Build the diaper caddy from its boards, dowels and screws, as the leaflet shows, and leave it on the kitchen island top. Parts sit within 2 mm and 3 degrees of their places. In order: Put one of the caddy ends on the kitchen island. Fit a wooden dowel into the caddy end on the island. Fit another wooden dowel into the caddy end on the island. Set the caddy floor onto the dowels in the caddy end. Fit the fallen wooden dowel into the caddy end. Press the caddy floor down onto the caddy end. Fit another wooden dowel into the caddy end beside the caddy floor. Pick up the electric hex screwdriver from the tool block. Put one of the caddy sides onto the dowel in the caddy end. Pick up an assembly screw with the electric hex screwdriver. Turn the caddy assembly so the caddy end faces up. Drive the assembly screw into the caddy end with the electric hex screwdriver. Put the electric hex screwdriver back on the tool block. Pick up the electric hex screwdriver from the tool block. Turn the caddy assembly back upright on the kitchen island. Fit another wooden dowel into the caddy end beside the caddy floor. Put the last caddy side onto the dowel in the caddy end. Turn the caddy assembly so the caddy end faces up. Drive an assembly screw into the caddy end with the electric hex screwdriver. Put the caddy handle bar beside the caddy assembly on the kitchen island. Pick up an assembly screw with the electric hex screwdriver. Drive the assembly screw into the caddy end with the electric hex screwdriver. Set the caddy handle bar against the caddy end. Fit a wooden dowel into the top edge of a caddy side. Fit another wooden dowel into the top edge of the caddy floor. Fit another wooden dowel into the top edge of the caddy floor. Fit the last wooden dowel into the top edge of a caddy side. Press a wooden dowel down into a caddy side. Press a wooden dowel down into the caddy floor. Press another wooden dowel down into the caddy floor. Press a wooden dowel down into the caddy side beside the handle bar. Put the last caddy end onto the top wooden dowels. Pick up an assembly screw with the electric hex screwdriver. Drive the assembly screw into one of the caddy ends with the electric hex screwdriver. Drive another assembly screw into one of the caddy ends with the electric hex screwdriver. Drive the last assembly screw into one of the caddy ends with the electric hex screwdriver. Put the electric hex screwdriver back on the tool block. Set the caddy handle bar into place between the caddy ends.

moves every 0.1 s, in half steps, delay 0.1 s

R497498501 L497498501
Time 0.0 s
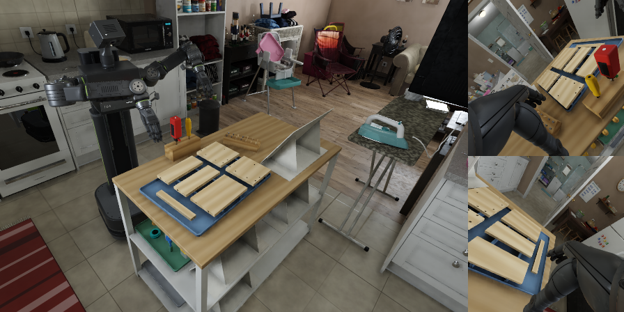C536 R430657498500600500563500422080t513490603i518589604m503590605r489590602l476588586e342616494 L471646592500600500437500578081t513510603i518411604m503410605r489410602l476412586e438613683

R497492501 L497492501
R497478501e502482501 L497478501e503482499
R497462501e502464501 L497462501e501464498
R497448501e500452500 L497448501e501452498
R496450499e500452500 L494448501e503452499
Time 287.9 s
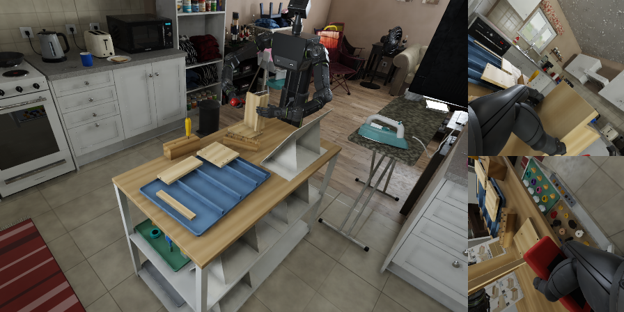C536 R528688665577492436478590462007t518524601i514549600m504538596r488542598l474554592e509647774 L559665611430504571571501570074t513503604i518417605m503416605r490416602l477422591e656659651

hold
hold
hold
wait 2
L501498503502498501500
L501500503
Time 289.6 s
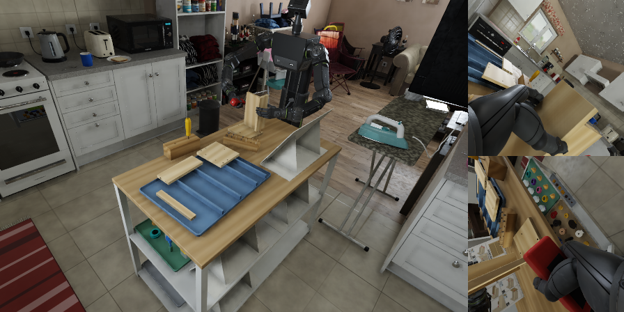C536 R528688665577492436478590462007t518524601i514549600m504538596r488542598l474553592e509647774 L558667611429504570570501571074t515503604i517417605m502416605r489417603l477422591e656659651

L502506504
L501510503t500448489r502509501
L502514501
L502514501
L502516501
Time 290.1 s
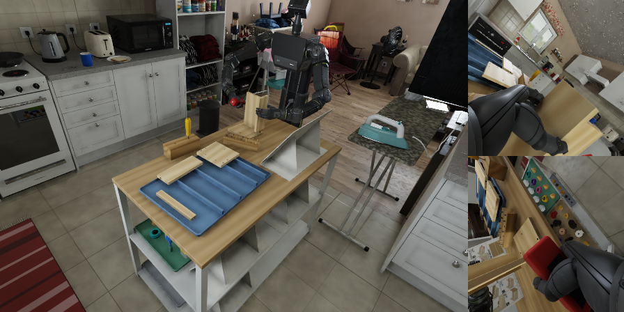C536 R528688665577492436478590462007t518524601i514549600m504538596r488542598l474554592e509647774 L558668611429503570570501571074t516503604i518417605m503416605r490417603l477422591e655660652

L502518501
Lt497448488
hold
L502510504t494448488
hold
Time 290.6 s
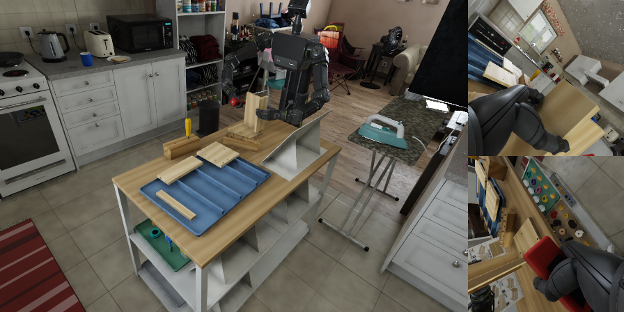C536 R528688665577492436478590462007t518524601i514549600m504538596r488542598l474554592e509647774 L558669611429503570570501571073t518502604i519417605m504416605r491417603l477422591e654660652

hold
hold
Lt493448488m500515499
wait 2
Lt492448488
hold
L503508502
L503504502
L502500501t491448488i499532499m500514500
L502494501
L502490501
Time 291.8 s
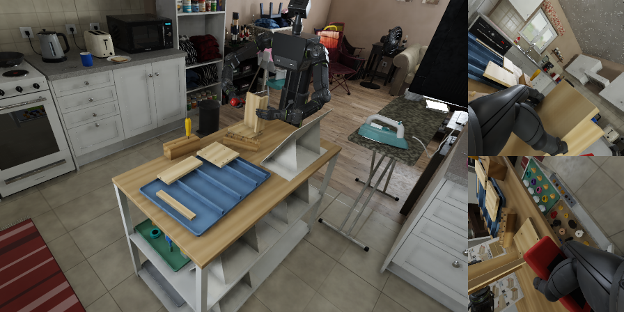C536 R528688665577492436478590462007t518524601i514549600m504538596r488542598l474553592e509647774 L558669611429503570570500571074t514503604i518417605m504417605r490417603l477422591e655660652

L502486501
L502486501
L502486501
Lt503448489r501511502
hold
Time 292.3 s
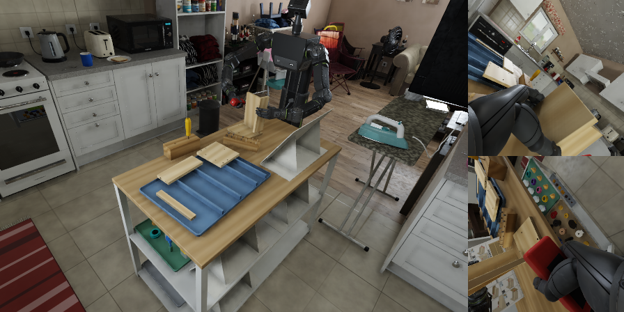C536 R528688665577492436478590462007t518524601i514549600m504538596r488542598l474554592e509647774 L558667611429504570570500571073t503502603i519418605m504416605r491414602l477422591e656659651

L502496504t509448490i498530499m500516499r500513502
Lt511448490r500512502
hold
Lt512448490m500516500r499511502
hold
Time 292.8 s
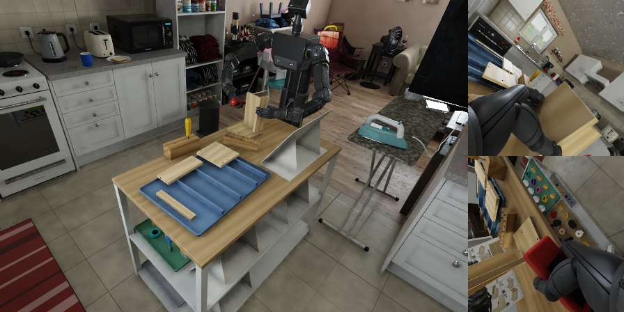C536 R528688665577492436478590462007t518524601i514549600m504538596r488542598l474553592e509647774 L558667611429504570570500571074t507503604i518418605m504416605r490415603l477422591e656660651

Lt510447489m500515500
hold
Lt508447489r500508501
hold
hold
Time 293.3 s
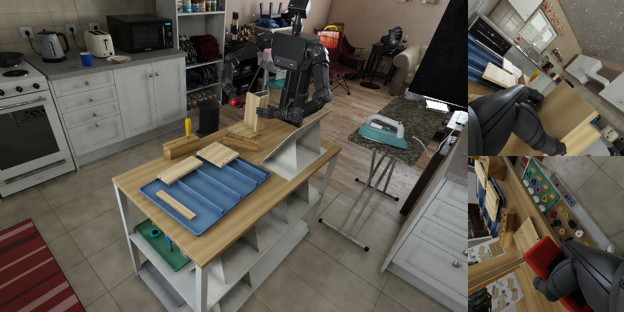C536 R528688665577492436478590462007t518524601i514549600m504538596r488542598l474554592e509647774 L559667611429504570570501571074t514503604i518417605m503417605r489417603l477422591e656660651

hold
hold
L499496504
hold
hold
L499498504t502447488i499532499r501507501
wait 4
Lt501447488
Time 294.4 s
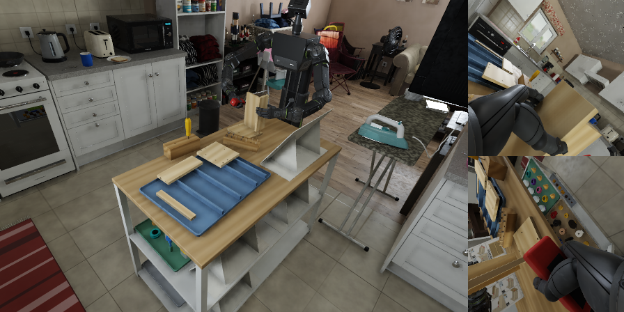C536 R528688665577492436478590462007t518524601i514549600m504538596r488542598l474553592e509647774 L558667611429504570571501571074t515503604i517417605m503417605r489417603l477422591e656660651

hold
hold
L502494501
L502492497
L500490493498502503500
L498492492498506503500
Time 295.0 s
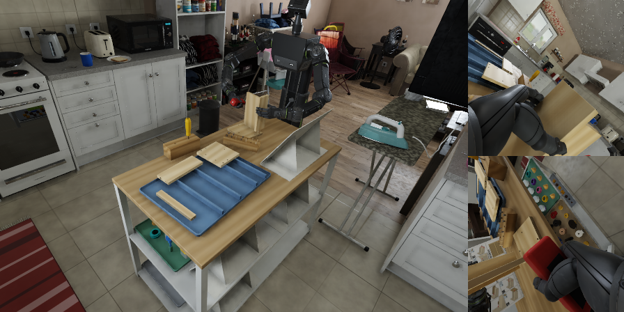C536 R528688665577492436478590462007t518524601i514549600m504538596r488542598l474553592e509647774 L558666610429504571571501571074t513503604i517417605m503416605r489416603l477422591e655659651

L496494492498506503500
L496494492498506503500
hold
L498496499499504502500
L500498500
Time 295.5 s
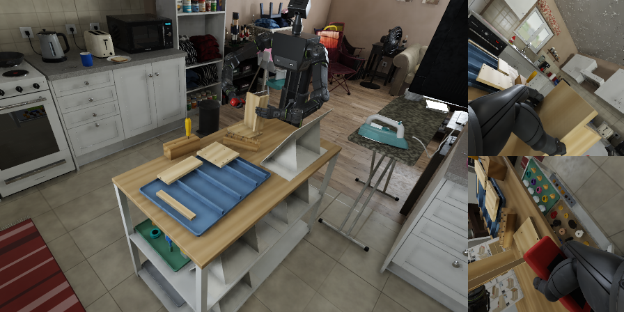C536 R528688665577492436478590462007t518524601i514549600m504538596r488542598l474554592e509647774 L558665608432503573573503568074t513503604i517417605m503416606r489416603l477422591e651658649

hold
hold
hold
hold
hold
hold
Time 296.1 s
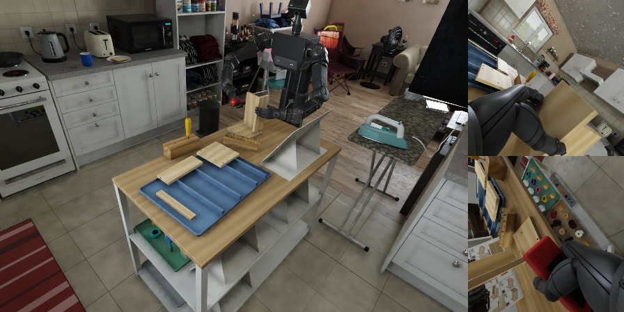C536 R528688665577492436478590462007t518524601i514549600m504538596r488542598l474553592e509647774 L557666608433503574574503567074t513503604i517417605m503416606r489416603l477422591e650657649

L503496502
hold
hold
hold
hold
hold
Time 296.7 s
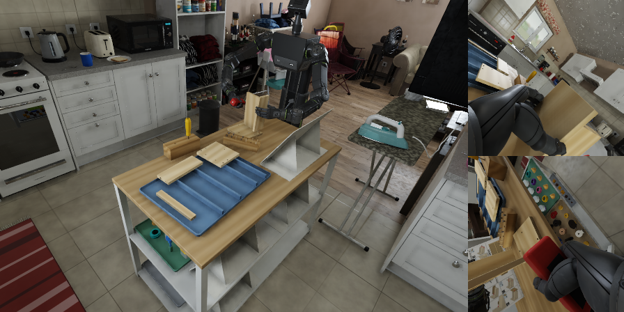C536 R528688665577492436478590462007t518524601i514549600m504538596r488542598l474554592e509647774 L558665608433503574574503567074t512503604i517417605m503416606r489416603l477422591e651657649

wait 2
L501500503
L499502504498500499500
L499504504
L498504506499500497500
L500504507501500496500
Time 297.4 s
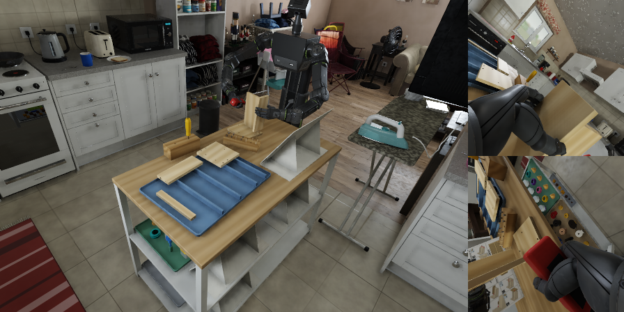C536 R528688665577492436478590462007t518524601i514549600m504538596r488542598l474553592e509647774 L557666608433504574574503567074t512503604i517417605m503416606r489416603l477422591e650657649

L500504507i500532499r500506501
L501502506499502497500
L499500504
hold
L501498503
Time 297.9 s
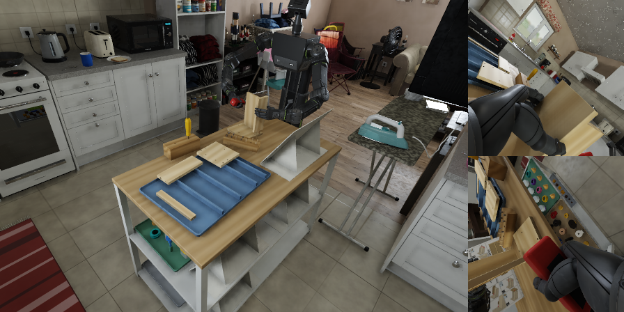C536 R528688665577492436478590462007t518524601i514549600m504538596r488542598l474553592e509647774 L557667609433505574575501567074t512503604i518417605m503416606r489416603l477422591e650657649

hold
hold
hold
hold
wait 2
Lt505447489m500515500
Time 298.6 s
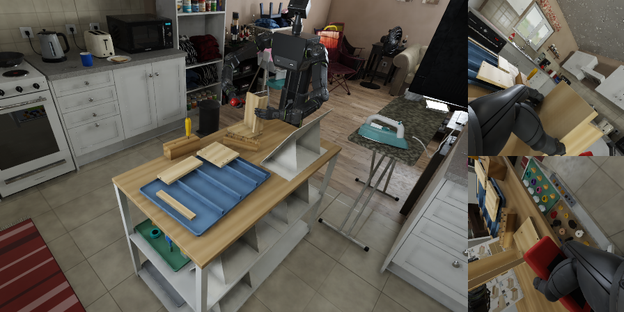C536 R528688665577492436478590462007t518524601i514549600m504538596r488542598l474553592e509647774 L557667609433505574575501567074t512503604i518417605m503416606r489416603l477422591e650657649

hold
hold
L502498504
L504498505
L504500505
L504500505
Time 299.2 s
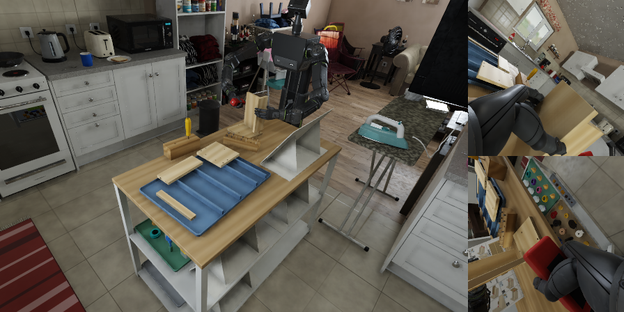C536 R528688665577492436478590462007t518524601i514549600m504538596r488542598l474553592e509647774 L557667609433505574575501567074t513503604i518417605m502416606r489416603l477422591e650658649

hold
hold
hold
hold
hold
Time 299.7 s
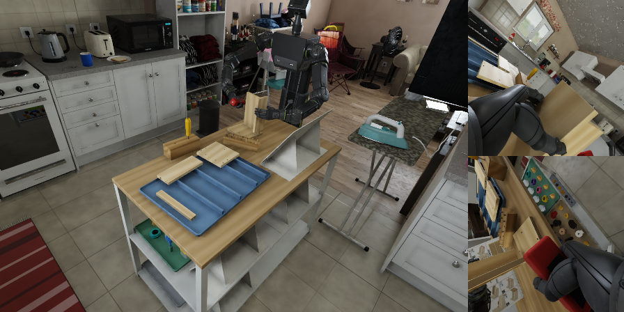C536 R528688665577492436478590462007t518524601i514549600m504538596r488542598l474554592e509647774 L557668609433505574575501567074t513503604i518417605m502416606r489416603l477422591e651658649

hold
hold
hold
hold
hold
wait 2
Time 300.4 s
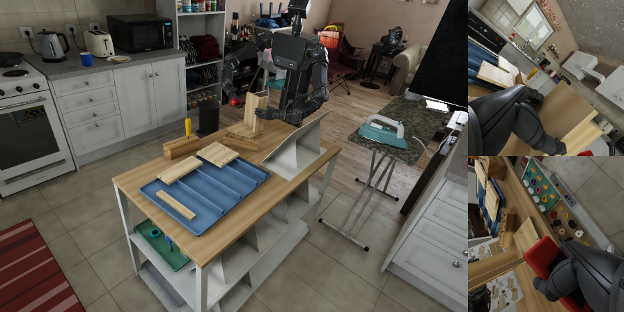C536 R528688665577492436478590462007t518524601i514549600m504538596r488542598l474554592e509647774 L557668609433505574575501567074t513503604i518417605m502416606r489416603l477422591e651658649

L499498502
hold
hold
hold
hold
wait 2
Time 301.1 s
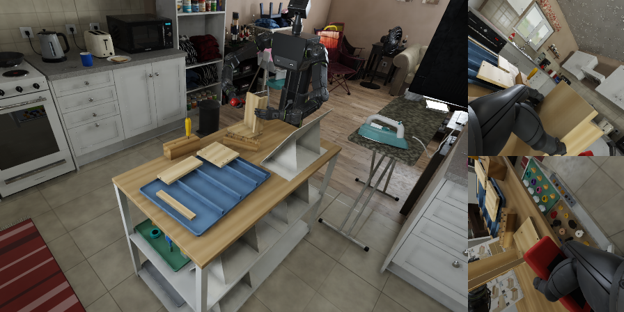C536 R528688665577492436478590462007t518524601i514549600m504538596r488542598l474553592e509647774 L557668609433505574575501567074t513503604i518417605m502416606r489416603l477422591e650658649

hold
Li500533499r501505500
hold
hold
Li499533499r501507501
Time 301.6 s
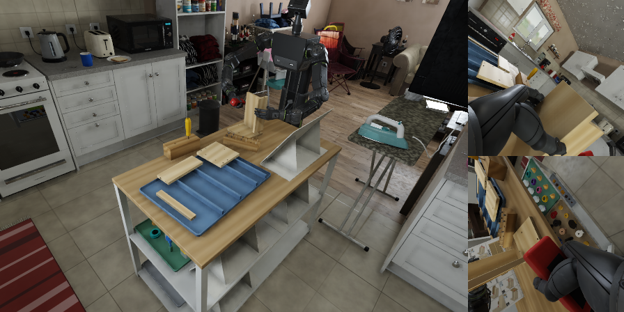C536 R528688665577492436478590462007t518524601i514549600m504538596r488542598l474553592e509647774 L557668609433505574575501567074t513503604i518417605m503416606r490416603l477422591e650658649

hold
hold
hold
hold
hold
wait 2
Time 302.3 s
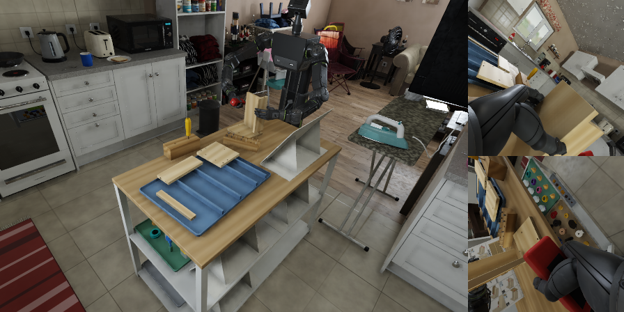C536 R528688665577492436478590462007t518524601i514549600m504538596r488542598l474553592e509647774 L557668609433505574575501567074t513503604i518417605m503416606r490416603l477422591e650658649

hold
hold
hold
hold
hold
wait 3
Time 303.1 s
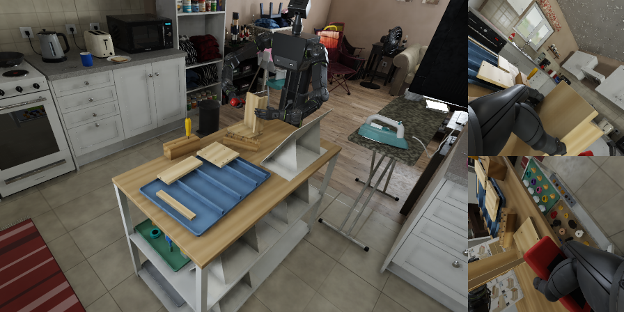C536 R528688665577492436478590462007t518524601i514549600m504538596r488542598l474553592e509647774 L557668609433505574575501567074t513503604i518417605m502416606r490416603l477422591e650658649

hold
hold
hold
hold
hold
Lr500506501
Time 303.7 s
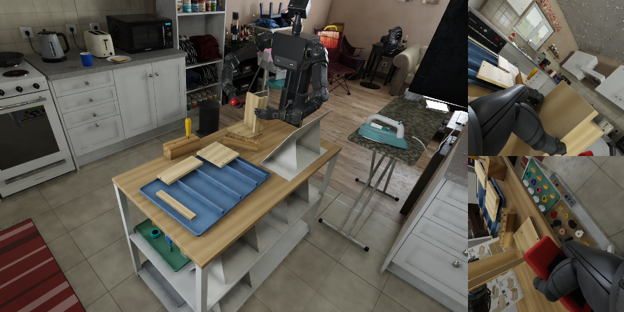C536 R528688665577492436478590462007t518524601i514549600m504538596r488542598l474553592e509647774 L557668609433505574575501567074t513503604i518417605m502416606r490416603l477422591e650658649

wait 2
L503498502502500501500
hold
L502500504
L501500503
L501502503
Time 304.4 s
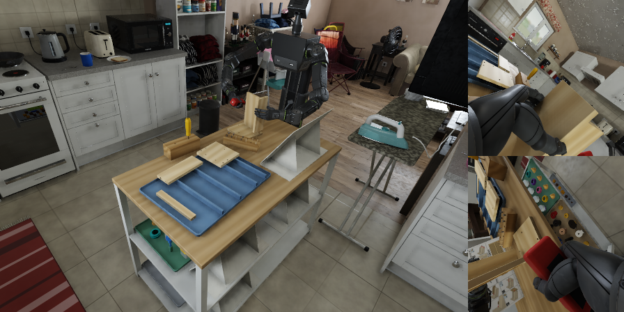C536 R528688665577492436478590462007t518524601i514549600m504538596r488542598l474553592e509647774 L557668609433504574575501567074t513503604i518417605m502416606r489416603l477422591e650658650

hold
hold
L501500503
hold
hold
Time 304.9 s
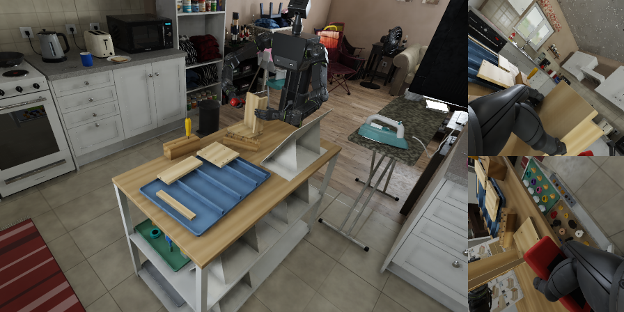C536 R528688665577492436478590462007t518524601i514549600m504538596r488542598l474553592e509647774 L557669609433504574575501567074t513503604i518417605m502416606r489416603l477422591e649658650

hold
hold
L503498502
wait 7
L502500504
L501502503
L501504503
L501506503
L502506504
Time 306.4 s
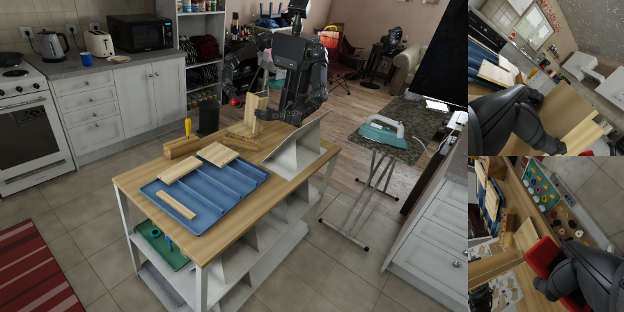C536 R528688665577492436478590462007t518524601i514549600m504538596r488542598l474553592e509647774 L557669609433504574575501567074t514503604i518417605m503416606r490416603l477422591e649658650

L503508502
L503508502
L503508502
L503508502
hold
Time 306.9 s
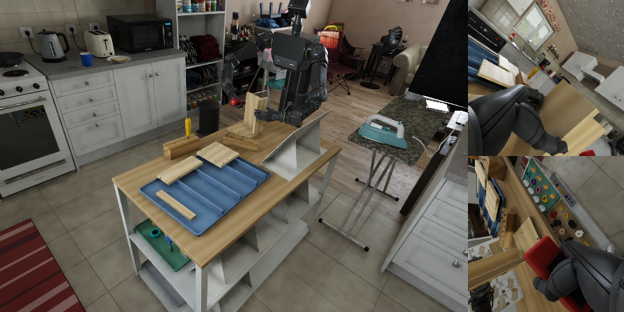C536 R528688665577492436478590462007t518524601i514549600m504538596r488542598l474554592e509647774 L557670609433504574575502567074t515502604i519417605m503416606r490416603l477422591e648658650

hold
Li498535498m501515499
hold
hold
hold
Lt499448488
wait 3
L503508502
L503510502
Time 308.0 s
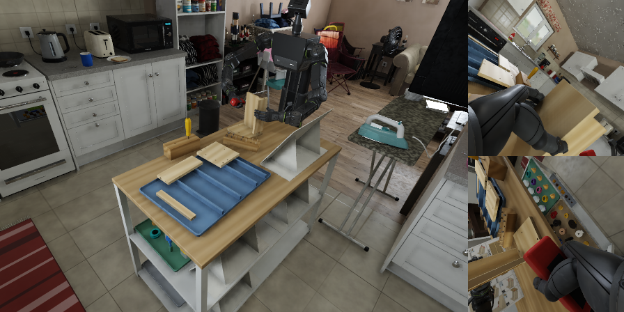C536 R528688665577492436478590462007t518524601i514549600m504538596r488542598l474553592e509647774 L557671609433504574575502567074t516502604i519417605m505416605r490416603l477422591e648658650

L503514502
R502498501 L503514502
hold
L503508502t497448489m499516500r500506501
hold
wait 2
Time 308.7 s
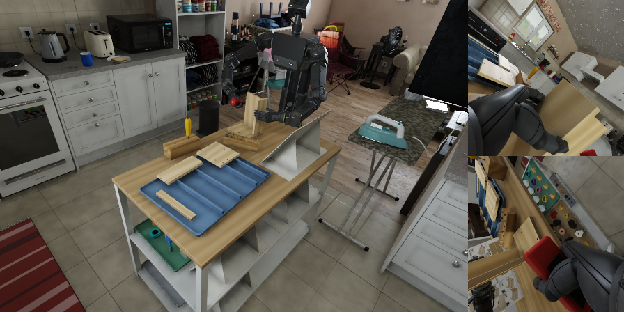C536 R528688665577492436478590462007t518524601i514549600m504538596r488542598l474553592e509647774 L557671609433504575575502567074t516502604i520416605m505416605r490416603l477422591e647658650

L502498501500500500500
hold
Lt496448488r501506500
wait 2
L502498501
L502498501m500515500r501507501
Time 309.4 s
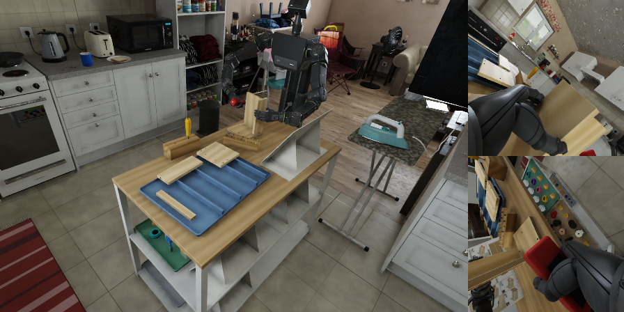C536 R528688665577492436478590462007t518524601i514549600m504538596r488542598l474553592e509647774 L557671609433504575575502567074t514502604i518417605m504416606r490416602l477422591e648658650

hold
hold
L502498501500500500500
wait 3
Lt499454493i499529500m500513500r501506501
Lt499480500i500512501m500505500r500502500
Lt500501500i500499500m500499500r500499500
Lt500501500l500499500
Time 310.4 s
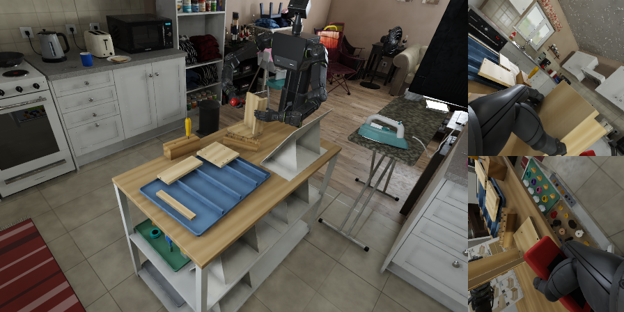C536 R528688665577492436478590462007t518524601i514549600m504538596r488542598l474553592e509647774 L556671609433504575575501567077t514505604i518416604m504415605r490415602l477422591e648658650

Lt499501500i500498500m500498500r500498500l500498499
Lt499501500i500498500m500498500r500498500l500497499
Lt499503500i500496500m500496500r500496500l500495498
Lt499506499i500496499l500491496
hold
Lt500502500i499500500r499499500l500495497
L502498504
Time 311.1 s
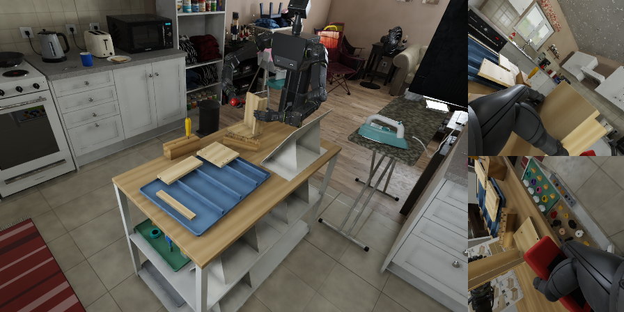C536 R528688665577492436478590462007t518524601i514549600m504538596r488542598l474553592e509647774 L557671609433504575575501567081t513512603i518412605m504411606r490411602l477414587e648658650

hold
L503498502
L513498492
L526498479498500499500
L533496470
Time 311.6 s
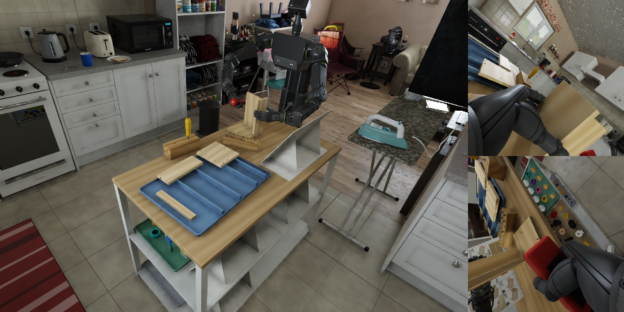C536 R528688665577492436478590462007t518524601i514549600m504538596r488542598l474553592e509647774 L558671607434504575575501566081t513511603i517410604m504411606r489410602l477414587e648657649

L533492470
L525490478
Ll499498499
hold
hold
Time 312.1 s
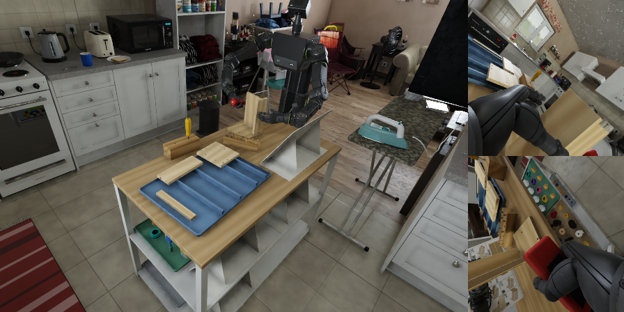C536 R528688665577492436478590462007t518524601i514549600m504538596r488542598l474553592e509647774 L563670603433505575575501567081t513511603i517410604m504411606r489410602l476413586e648655647

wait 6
Lt501499500
Lt519487503i501495498m500495499r500499499
Lt543462495i502486493m500485497r499491497l499498499
Lt550438480i504474482m500475493r498483492l496495497
Lt528424464i504474480m500471486r497478488l493490492
Lt495433462i503484486m500479487r497480486l491485485
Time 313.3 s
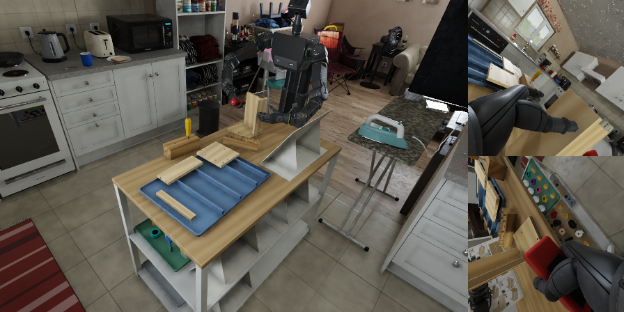C536 R528688665577492436478590462007t518524601i514549600m504538596r488542598l474553592e509647774 L563670603434505575575501566064t562469595i520393594m503391601r488399598l474409584e648655647

Ll494489489
Lt487483490i500498497m500493493r499492493l496494494
Lt495499500i496511510m500506505r499498498l499498498
Lt496514509i492537522m499541516r501525514l500509507
Lt487526511i493565522m500578501r504567509l506542514
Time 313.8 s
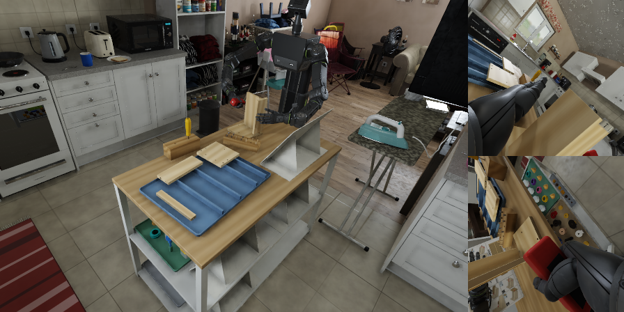C536 R528688665577492436478590462007t518524601i514549600m504538596r488542598l474553592e509647774 L563670603434505575575501567022t550416565i520386589m503378592r485382585l467398574e648655647

Lt477536505i496566511m502578469r506581477l512565495
Lt474535495i499544501m503549460r505559460l512557472
Lt480525494r503523462l513529464
Lt491513496i500504499r501503483l507506479
Lt496504499i500502500m500500495r500500493l501501493
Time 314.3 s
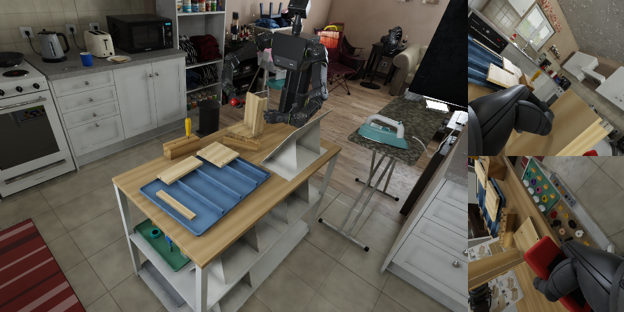C536 R528688665577492436478590462007t518524601i514549600m504538596r488542598l474553592e509647774 L563670603434505575575501567000t521460569i514456606m505463566r492466560l481467556e648655647

L501496503497500498500t498502498i500502500l501500496
L504488505486502493500i501503499l500500497
L509474504471504485500l500500498
L522454500454506478500t499501500
L527432499441508473500i500501500
